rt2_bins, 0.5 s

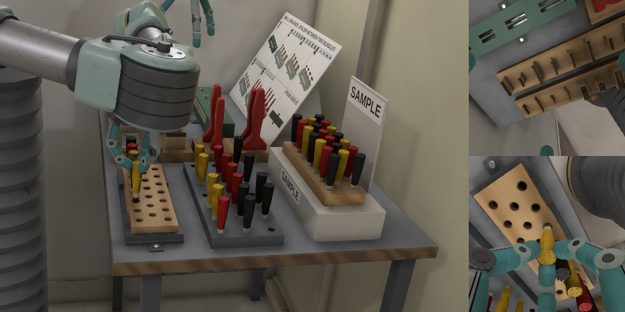R 374 -155 111, 0 0 -100, -42 91 0, 14, tips 0 -15 145, 13 8 145, -12 7 145. L 566 268 248, 0 0 -100, 0 -100 0, 142, tips 0 82 147, 71 -41 147, -71 -41 147. Base. Camera 188 -1100 557, 33 85 -40, 94 -32 10

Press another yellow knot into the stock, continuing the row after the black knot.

0 128 129 117 128 128 128 234 128 130 126 125 126 125 131 126 125 128 128 128 128 128 128 0 128 128 128 128 128 128 128 128 128 128 128 128
